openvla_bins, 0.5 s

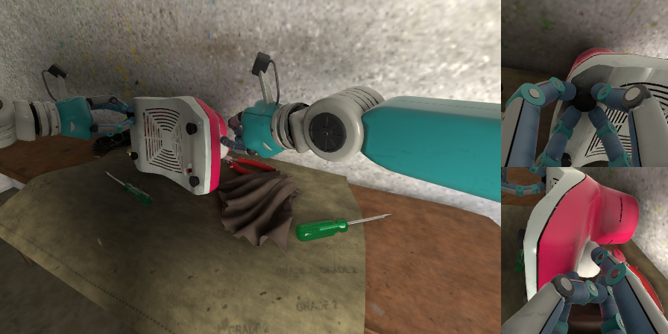R -32 -62 430, -63 -7 78, 69 41 60, 0, tips 0 17 108, 18 0 130, 0 26 132, -16 0 130. L -272 -111 541, 66 -18 72, 41 -72 -56, 18, tips 0 18 124, 20 0 123, 0 -14 124, -15 0 124. Head 26 31. Camera 327, 0 -85 -52

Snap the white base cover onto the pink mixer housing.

128 128 128 128 128 128 0 128 128 128 128 128 128 128 128 128 128 128 128 128 128 128 128 128 128 0 128 101 108 94 128 99 128 159 96 158 128 96 128 128
